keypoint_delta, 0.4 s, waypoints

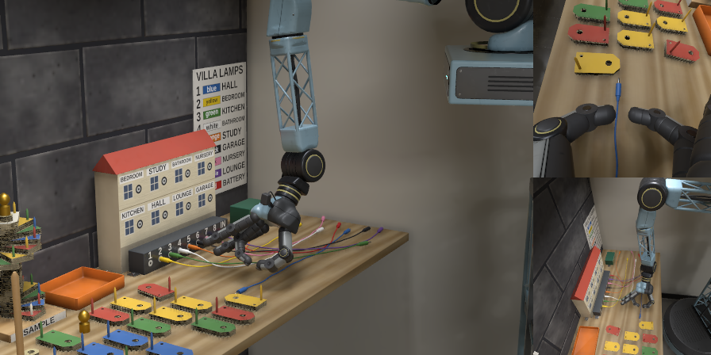R -32 657 1863, -44 76 -48, -82 -12 56, 16, tips 0 -21 158, 30 123 158, 0 19 160, -30 125 157. Base. Camera 709, 0 23 97, 100 0 0

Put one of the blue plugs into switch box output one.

R479544468495500503503501498t500500500i500503497m500501500r500499500 B500500500
